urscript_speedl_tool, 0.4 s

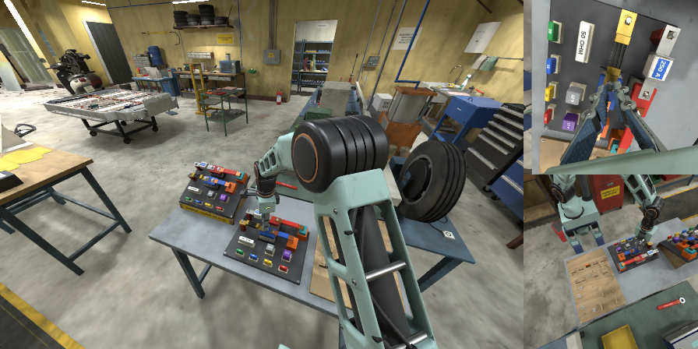R 14 606 469, 0 100 0, -16 0 99, 12. Base. Camera 690, 0 59 81, 100 0 0

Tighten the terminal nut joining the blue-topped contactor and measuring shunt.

speedl(in_tool([0.004, -0.010, 0.001, 0.01, 0.00, 1.54]), a=5)
rq_move(255)
set_base([0.000, 0.000, 0.000])
